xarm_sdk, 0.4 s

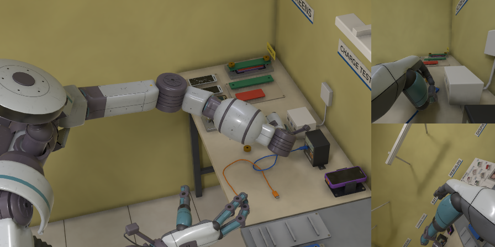R 636 -288 502, 31 95 8, 95 -31 5, 119, tips 21 -14 152, 30 130 154, 6 130 155. L 892 507 32, 30 53 -80, 51 -79 -33, 0, tips 24 -46 132, 28 -66 134, 9 -55 82. Base. Camera 669 -1231 1483, -7 78 -63, 100 3 -7
right.set_servo_cartesian([636.3, -288.2, 501.8, 34.5, -84.5, -142.5])
right.set_gripper_position(850)
right.move_thumb(21.3, -13.6, 151.9)
right.move_index(29.9, 129.6, 153.6)
right.move_middle(5.7, 130.2, 154.5)
left.set_servo_cartesian([892.2, 506.9, 32.2, -157.2, -30.2, 20.7])
left.set_gripper_position(0)
left.move_thumb(24.3, -45.7, 132.1)
left.move_index(27.9, -65.6, 134.2)
left.move_middle(9.0, -54.8, 82.3)
base.move(0.0, 0.0, 0.0)

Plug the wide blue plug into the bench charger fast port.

right.set_servo_cartesian([635.8, -288.1, 502.2, 34.8, -84.5, -142.7])
left.set_servo_cartesian([889.3, 490.3, 26.6, -165.1, -31.6, 37.8])
left.move_thumb(24.5, -51.8, 133.1)
left.move_index(27.9, -64.9, 135.8)
left.move_middle(8.9, -54.6, 92.5)
base.move(0.0, 0.2, 0.0)
